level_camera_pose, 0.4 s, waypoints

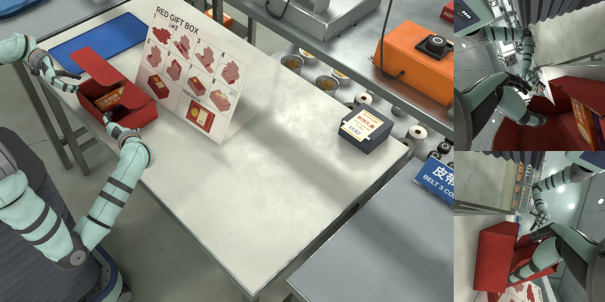R -320 962 876, 9 49 87, -90 -32 28, 80, tips 12 -7 104, 18 86 105, 3 86 106. L -478 920 1009, 88 47 6, -17 20 97, 57, tips 12 -4 104, 17 -74 105, 3 -74 105. Base. Camera 1870, -1 78 62, 100 1 0
R420741469509549587410468528080t500500500i500500500m500500500 L380730502588547506483520597057t500500500i500500500m500500500 B500500500

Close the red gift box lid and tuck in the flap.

R424741469503561579423451541081t500497499i500503499m500503500 L383723498581558505472531591058
